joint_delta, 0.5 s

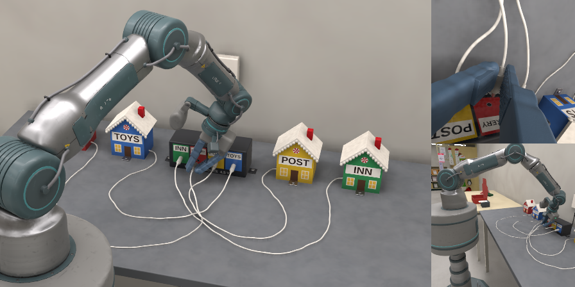R joints 16 64 73 27 57 -40, 661 -80 44, -6 42 -90, -10 90 43, 8. Torso joints 296. Base. Camera -859 -704 1080, 81 30 -51, 35 -94 1

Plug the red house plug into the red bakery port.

R499510485500502503492 B500500500
